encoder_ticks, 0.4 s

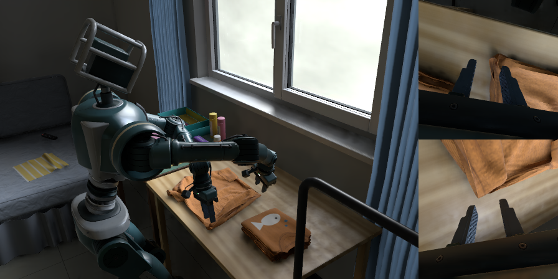R joints 87 27 -121 68 -61 37 -154, 583 -120 805, 18 40 -90, -4 91 40, 35. L joints 67 -10 -101 89 63 -72 103, 290 -180 806, 3 -21 -98, 1 98 -21, 37. Torso joints 396. Base. Camera -271 -1196 1674, 45 79 -42, 86 -52 -5
3034,2352,672,2824,1358,2466,298,35,2812,1938,904,3060,2766,1226,3217,37,396,0,0,2048

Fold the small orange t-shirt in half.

3034,2351,671,2824,1358,2466,299,35,2872,2048,941,3211,2825,1168,3165,60,396,0,0,2048
